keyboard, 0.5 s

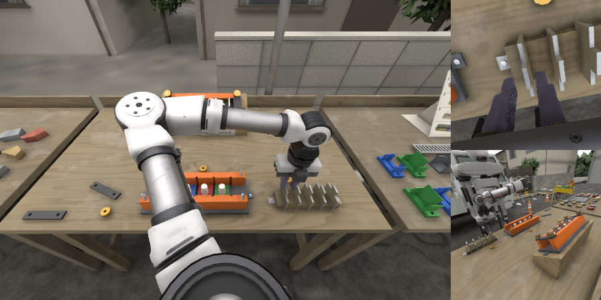R 198 474 316, 0 100 0, 100 0 0, 22. Base. Head 0 45. Camera 571, 0 71 71, 100 0 0

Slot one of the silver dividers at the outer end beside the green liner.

> d2 f24 s2 x22
